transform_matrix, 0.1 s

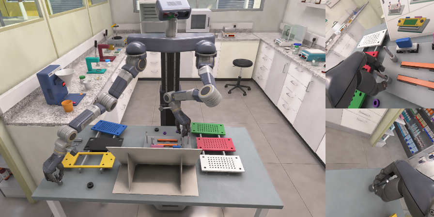R 636 -556 47, 0 0 -100, 77 -64 0, 1, tips 15 36 123, 24 52 125, 6 53 125, -10 40 59, -21 40 54. L 299 70 69, 12 5 -99, -76 -64 -13, 24, tips 15 -27 124, 23 -66 126, 6 -67 125, -10 -40 66, -21 -39 59. Base. Camera 1283 -4 854, -85 -4 -52, -3 100 -2
right matrix: 0.643 0.766 0.000 0.636 0.766 -0.643 0.004 -0.556 0.003 -0.002 -1.000 0.047; gripper: 0.001; thumb: 0.015 0.036 0.123; index: 0.024 0.052 0.125; middle: 0.006 0.053 0.125; ring: -0.010 0.040 0.059; little: -0.021 0.040 0.054
left matrix: 0.640 -0.758 0.124 0.299 -0.767 -0.640 0.050 0.070 0.041 -0.127 -0.991 0.069; gripper: 0.024; thumb: 0.015 -0.027 0.124; index: 0.023 -0.066 0.126; middle: 0.006 -0.067 0.125; ring: -0.010 -0.040 0.066; little: -0.021 -0.039 0.059
base: 0.000 0.000 0.000

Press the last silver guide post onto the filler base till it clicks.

right matrix: 0.630 0.777 -0.001 0.624 0.777 -0.630 0.005 -0.540 0.003 -0.004 -1.000 0.072; gripper: 0.000; thumb: 0.016 0.043 0.121; index: 0.022 0.048 0.123; middle: 0.006 0.050 0.123; ring: -0.010 0.041 0.057; little: -0.021 0.041 0.052
left matrix: 0.627 -0.769 0.124 0.305 -0.778 -0.626 0.049 0.076 0.040 -0.127 -0.991 0.099; index: 0.023 -0.067 0.125; middle: 0.007 -0.067 0.125; little: -0.022 -0.039 0.060
